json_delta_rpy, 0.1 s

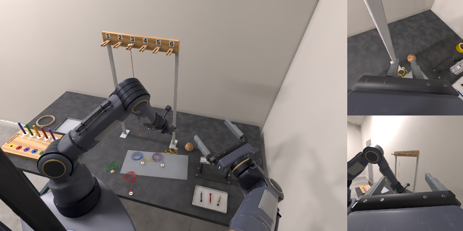R 482 -99 547, 12 98 17, 98 -15 16, 110. L 618 256 200, 70 4 -71, 6 -100 1, 33. Camera 92 -375 1001, 48 59 -65, 79 -61 3

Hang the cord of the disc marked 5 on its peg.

{"left": {"position": {"x": 0.1, "y": 0.3, "z": -23.2}, "rotation": {"roll": -0.2, "pitch": -0.5, "yaw": -1.1}}}
